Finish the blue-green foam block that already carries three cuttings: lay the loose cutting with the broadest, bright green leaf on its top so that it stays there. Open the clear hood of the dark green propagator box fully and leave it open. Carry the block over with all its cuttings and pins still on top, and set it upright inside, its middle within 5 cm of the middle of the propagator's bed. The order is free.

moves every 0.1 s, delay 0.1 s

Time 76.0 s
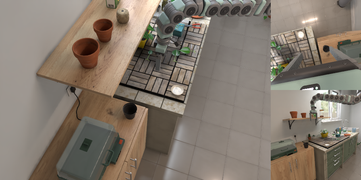C554 R536755485500600500466500406110e587677504

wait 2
R500501500
R500504500501500500500
R500507501502500500500
R501511501503499500500
R500512501504499501500
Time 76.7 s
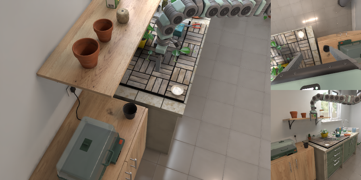C554 R536757485500600502467501406110e587679503

R501516501504499501500
R502519501505499501500
R503521502505499501500
R504524501506499501500
R502525503506499502500
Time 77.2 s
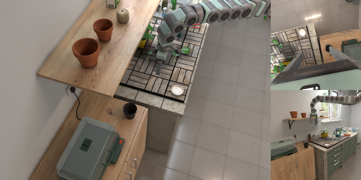C554 R537767486498599510468509406110e588685499

R505529500507499502500
R504528502507498502500e510544486
R508532500507497502500e513549484
R508532501508498503500e514542487
R509533501508498503500e514540486
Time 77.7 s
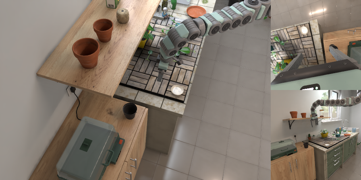C554 R540781486495597522471520406110e593702492

R512536499508497503500e516541487
R511534498508496504500e519540486
R514536497508495503500
R516536496507494504500
R516536495507493504500
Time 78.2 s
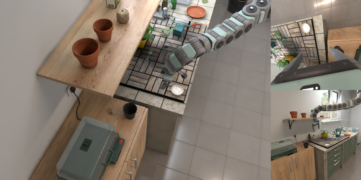C554 R546800486488593536476532408110e603722485

R520538494507493504500
R519535492506491505500
R522536491506490505500
R524537491506489504500
R524534489506488504500
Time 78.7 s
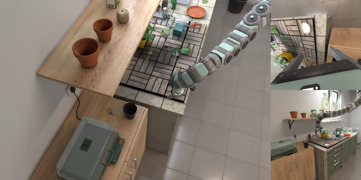C554 R557819482476587543487541410110e621744480

R528534491506488504500
R530533492505488504500
R532532494505487504500
R533529495505487504500
R536527496505487504500
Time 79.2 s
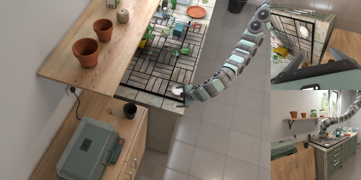C554 R572836478461581545503550413110e644763479

R536525499505488504500
R537524502506488503500
R538521504506489503500e550521509
R538519506506489503500e551518511
R537516507505489503500e550518514
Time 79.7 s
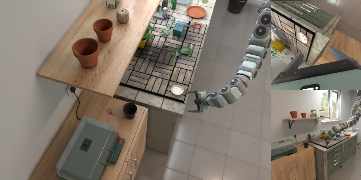C554 R591848479448574543518558421110e670777484

R537514512506489502500e549518518
R537513515506490502500e547516520
R535510515506490503500e545514521
R534508518506491503500e544512522
R533506521507491502500e542510523
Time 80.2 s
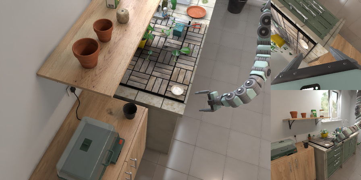C554 R610854485437567539529567432110e695785495

R531504523507492502500e539507524
R529502523507492502500e537505524
R527500523507492502500e535504524
R526499524507493502500e533503525
R523497524507493503500e530501524
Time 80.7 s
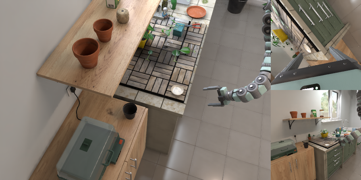C554 R626856497430561536537575445110e714787508

R521496525508493502500e528500524
R520496524508493502500e526499523
R518495523507494502500
R516494522507494502500
R513493520507494501500
